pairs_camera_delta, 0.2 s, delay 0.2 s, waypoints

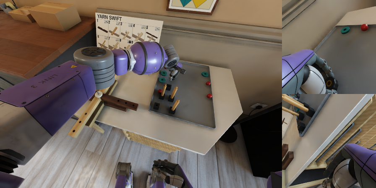R 59 281 384, -93 -20 31, 35 -18 92, 5, tips 15 37 124, 21 56 125, 4 56 125, -13 57 121. L 197 -106 617, 0 56 83, -67 62 -41, 25, tips 15 -27 124, 24 -67 125, 6 -68 125, -10 -42 57. Base. Head 7 56. Camera 493, 0 -56 -83

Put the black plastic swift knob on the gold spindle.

R: position x=+0 y=+0 z=+0 thumb thumb_x=+0 thumb_y=+0 thumb_z=+0 index index_x=+0 index_y=+0 index_z=+0 middle middle_x=-1 middle_y=+0 middle_z=+1 ring ring_x=+0 ring_y=+0 ring_z=+0 | L: position x=-65 y=-4 z=-48 rotation rx=-0.1 ry=+0.0 rz=+0.0 grip=-14 thumb thumb_x=+1 thumb_y=-16 thumb_z=-4 index index_x=-1 index_y=+8 index_z=-2 middle middle_x=+0 middle_y=+8 middle_z=-3 ring ring_x=-1 ring_y=-1 ring_z=-1 | base forward=+0 left=+0 turn_left=+0.0 | head pan=+0.1 tilt=+0.0
